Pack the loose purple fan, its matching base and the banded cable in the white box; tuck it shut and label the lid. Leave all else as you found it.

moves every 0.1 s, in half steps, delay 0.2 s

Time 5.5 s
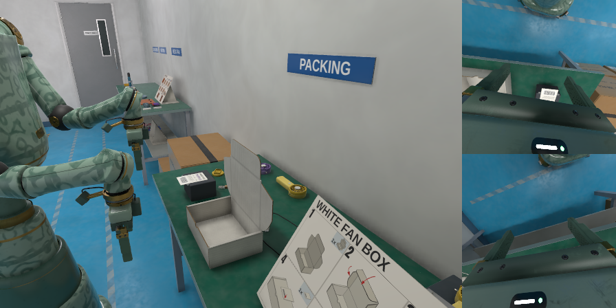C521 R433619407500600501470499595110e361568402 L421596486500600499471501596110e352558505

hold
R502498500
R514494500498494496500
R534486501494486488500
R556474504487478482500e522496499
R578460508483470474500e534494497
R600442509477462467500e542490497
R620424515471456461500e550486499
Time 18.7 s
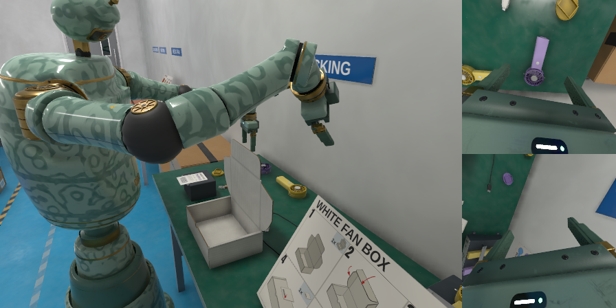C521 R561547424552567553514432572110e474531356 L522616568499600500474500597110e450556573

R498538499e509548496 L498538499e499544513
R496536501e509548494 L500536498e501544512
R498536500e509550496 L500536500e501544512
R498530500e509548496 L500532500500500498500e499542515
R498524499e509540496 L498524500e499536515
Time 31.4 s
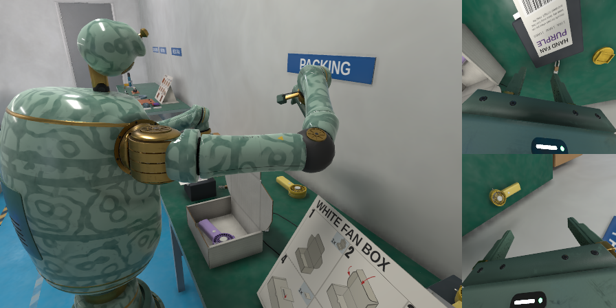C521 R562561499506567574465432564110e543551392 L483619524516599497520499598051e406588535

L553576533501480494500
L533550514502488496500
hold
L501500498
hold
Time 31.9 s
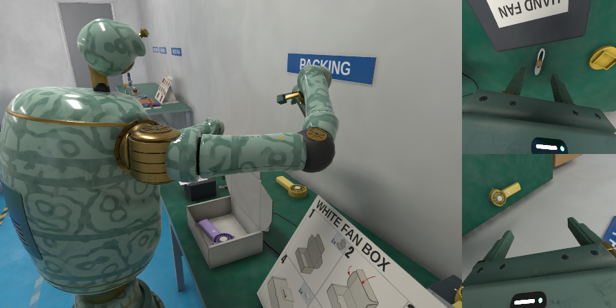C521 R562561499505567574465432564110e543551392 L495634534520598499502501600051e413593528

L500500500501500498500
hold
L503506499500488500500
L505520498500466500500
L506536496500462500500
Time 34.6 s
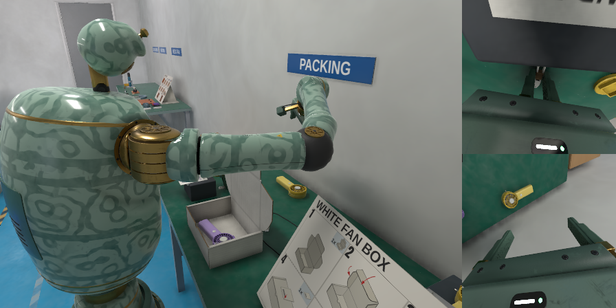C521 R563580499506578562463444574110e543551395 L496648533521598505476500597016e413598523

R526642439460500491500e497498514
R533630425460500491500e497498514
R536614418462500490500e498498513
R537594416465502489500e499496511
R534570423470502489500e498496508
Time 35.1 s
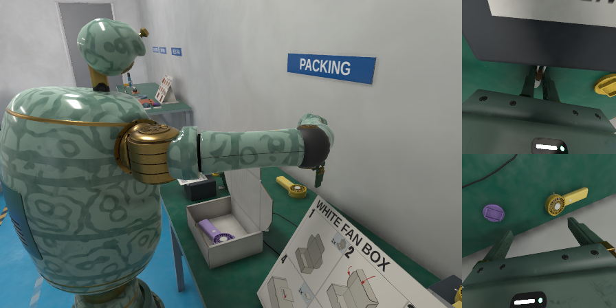C521 R572622481512595527460480589110e542551399 L496648533521598505476500597016e413598523

R528550434477500493500e499498506
R520532454485500495500e500498504
R510514476491500496500e500498504
hold
hold
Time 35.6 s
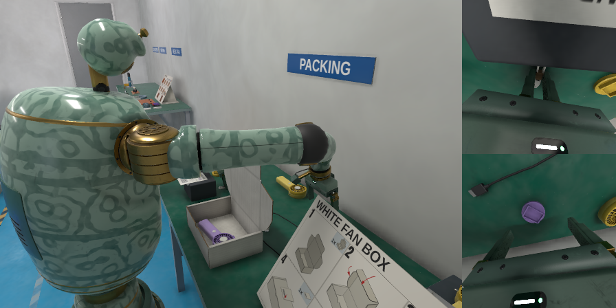C521 R579635466519598509460499592110e542550400 L496648533521598505476500597016e413598523

hold
hold
hold
R499522497502500501477 L500470500
R498546495502500501475 L500440500
R500554496 L501430498
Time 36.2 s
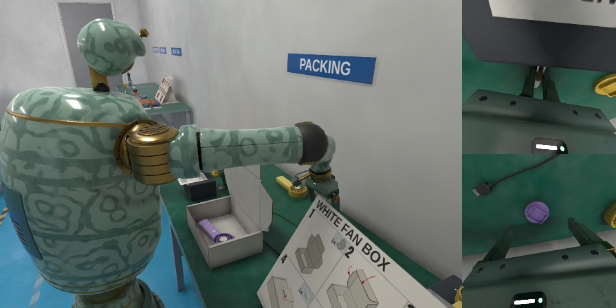C521 R579635466519598508460500592109e542552400 L496647533520598505476500597016e413597524

R498548499 L498436499
R498536499 L497460501
R499524497 L500486500
R498512499
hold
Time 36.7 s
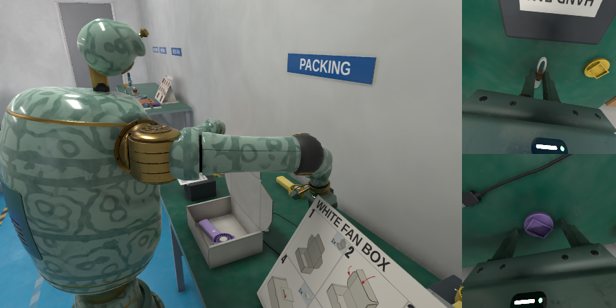C521 R579648465519598509460499592085e541559403 L496633533521598505476500597016e414593527

R500500500
R500500500500500500460
R500500500500500500460
R500500500500500500460
R501500498500500500460
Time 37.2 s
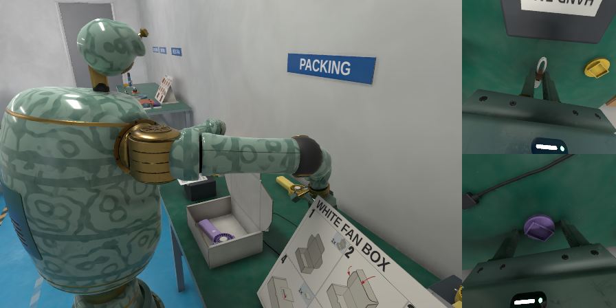C521 R579649465519598508460500592056e541559403 L497633533521598505476500597016e414593527

R501500498500500500490 L498498499
R500500500500500500490
R500500500500500500490
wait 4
R500470500 L492462503500484500500
R500440500 L479428503500468500500
R498424499e506452483 L451436491500462500500
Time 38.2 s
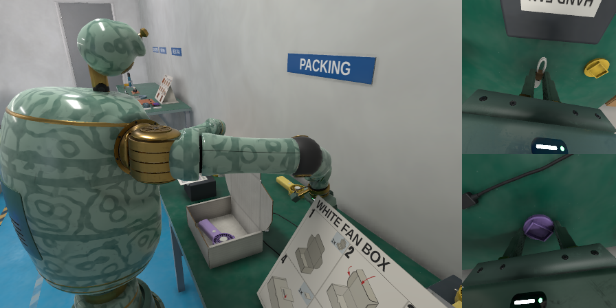C521 R579648465519598508460500592056e541558402 L496632533520598505475500597016e414592528

R496420500 L427460482499460502500
R497410501 L414482475499462502500
R500402500 L412494470499464502500
R498398499 L411500467499466502500
R498394499 L417500470497468501500e442490523
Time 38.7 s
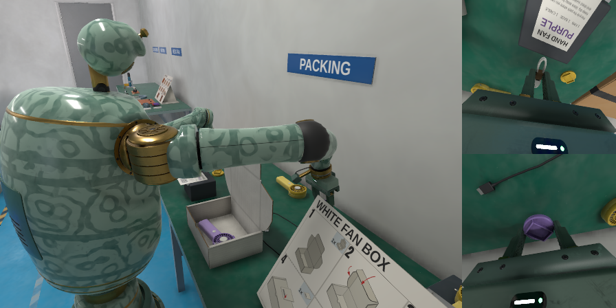C521 R579626465519598509460500591056e542545397 L480620530518598513443500582016e400589536

R499394502e494446490 L446500482496480503500e465494512
R499394502e491446496
R500394500
R501394498 L499500497
R498392499
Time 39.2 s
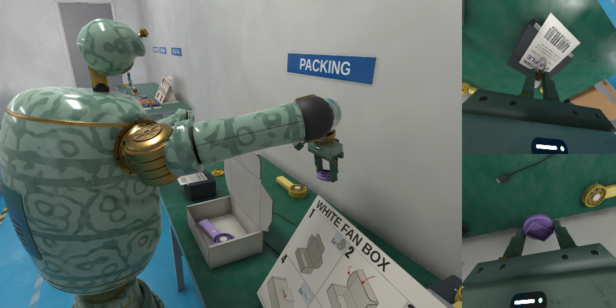C521 R579595465519598509460500592056e541531394 L466620525514598514429500570016e392588539

R497392501
R500394500
R500402500502500501500
R498438499
hold
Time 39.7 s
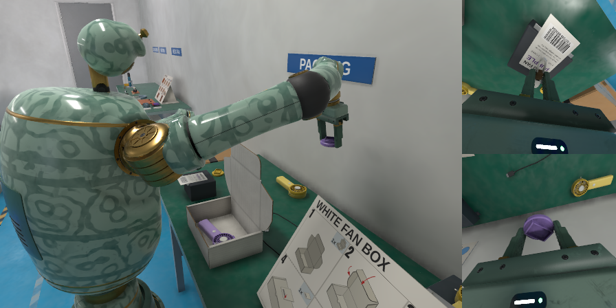C521 R579566465519598509460499592056e537520395 L466620525514598515429500570016e392588539

hold
hold
R500498500
hold
L498498499
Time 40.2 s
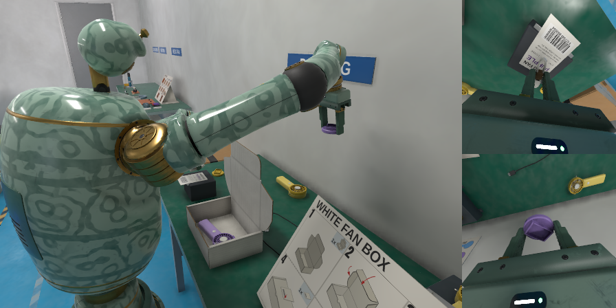C521 R579564465519598509460499592056e536519395 L466620525514598514429500570016e392588539

hold
L498498499
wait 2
L500498500
B493501492
B482503476
B471506461
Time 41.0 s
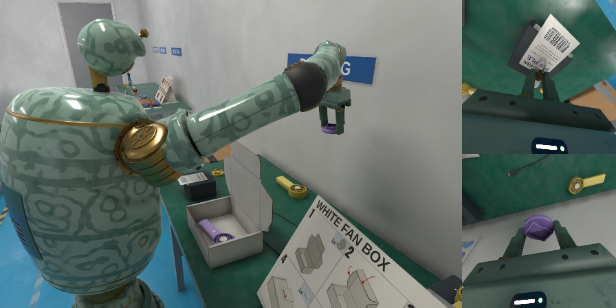C521 R579564464519598508461500592056e535519394 L466620524514598514429500571016e393587539

B461508448
B455510438
B452511434
L498500499501500498500 B452511435
B455510439
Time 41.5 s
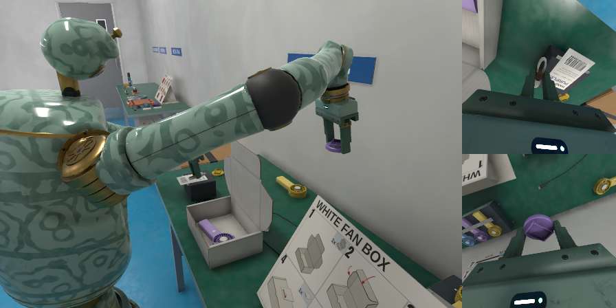C521 R564564411520598504482499598056e510519357 L468620495517598511447500585016e399587528

B462508449
L500500502 B471506462
B483503478
hold
hold
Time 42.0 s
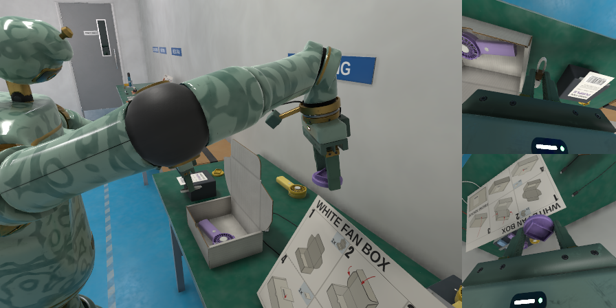C521 R548563380521598502497499600056e483519331 L465619477520598509460500592016e402588518

hold
hold
hold
hold
hold
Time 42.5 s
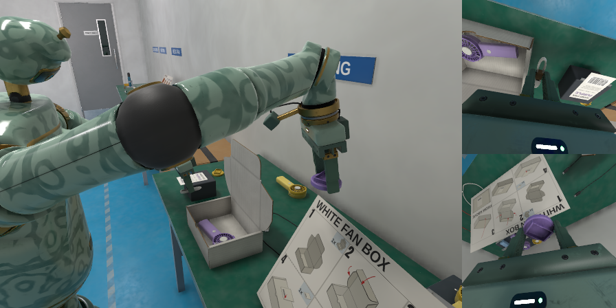C521 R548563380521598501497499600056e483519331 L465619477519598508460500592016e402588518

hold
hold
L537502487
L576506474
L591506467
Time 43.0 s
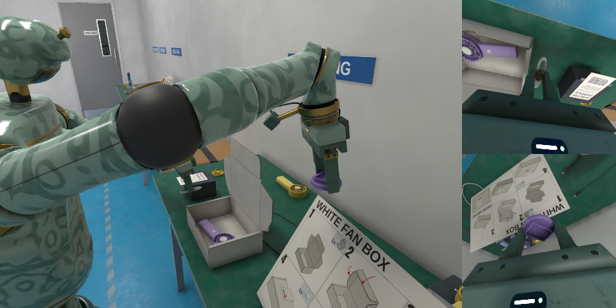C521 R548563380521598501497499600056e483519331 L468620476519598508460500592016e405588516

L589504465500502498500
L587502467e560504428
L581504470
L552502482
hold
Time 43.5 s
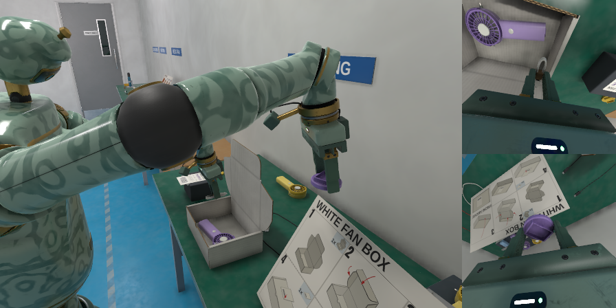C521 R548564380521598501497499600056e483519331 L492622468518598508460500592016e422588499

hold
L498498500
hold
hold
L500500498
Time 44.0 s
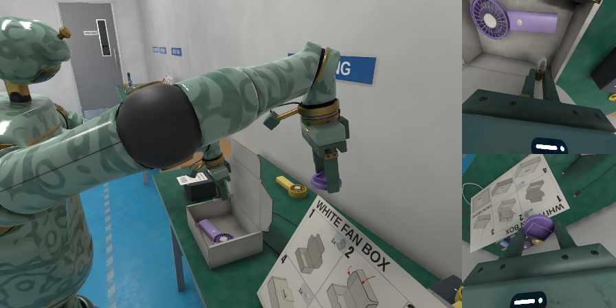C521 R548564380521598501497499600056e483519331 L495622467519598508461500592016e423588497

L502500498
hold
hold
L498498500
hold
L498514500
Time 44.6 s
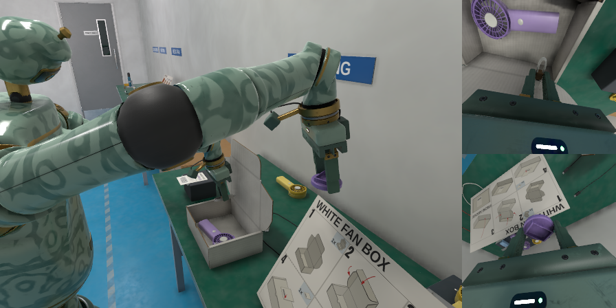C521 R548564380521598501497499600056e483519331 L495622467520598508461500592016e423588497

L498542498
L498562498
L498570498
L498568498
L498564500
L498554500
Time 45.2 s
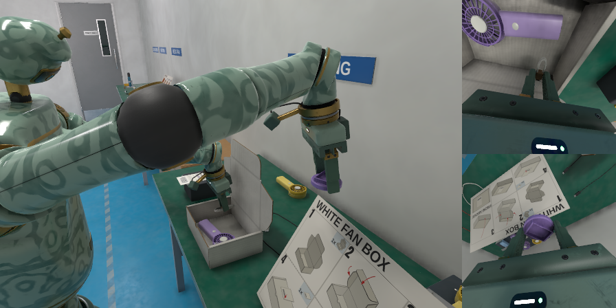C521 R548564380521598501497499600056e483519331 L495636467519598508460500592016e420595494

L498538500
L500520500500500500514
L498508500
hold
hold
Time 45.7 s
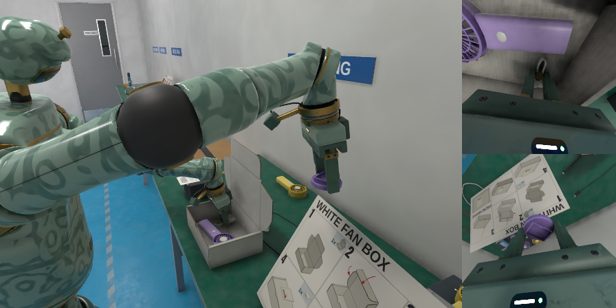C521 R548564380521598501497499600056e483519331 L495647467519598508460500592030e418598492

hold
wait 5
R464522521500496500500 L498464500
R430544545500492500500 L498430500
R418550552500488500500 L500418500
R416552554500488500500 L498418502
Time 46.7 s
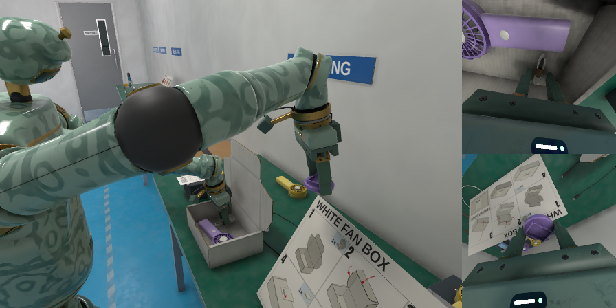C521 R541569385521598502494500600056e482520328 L495640467519598508460500592030e419596494

R418554554500490502500 L487424513
R418554554500490502500 L474434528
R417554556502488502500 L456460549
R421554558502488500500 L439486565
R433556565500488500500 L432498571
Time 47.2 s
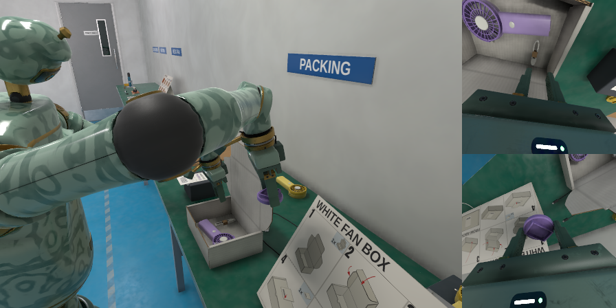C521 R519584399521598504483500599056e483521329 L489622473520598508461500592030e418590503

R442558574500488500500 L430500573
R457558581500490500500 L430498573e425502556
R473558586500490500500 L435498567
R485560589502488500500 L459500541
R493560592502488500500
